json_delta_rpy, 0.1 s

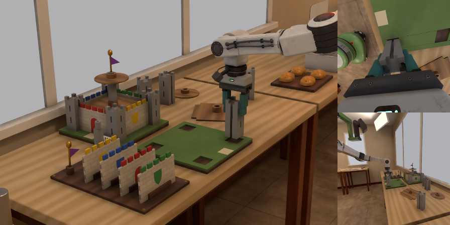R 656 404 124, 0 0 -100, 94 34 0, 50. Base. Camera -655 1533 771, 78 -52 -35, -56 -83 -2

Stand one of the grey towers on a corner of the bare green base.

{"arm": {"position": {"x": 0.0, "y": 0.1, "z": -2.6}, "grip": 0.44}}
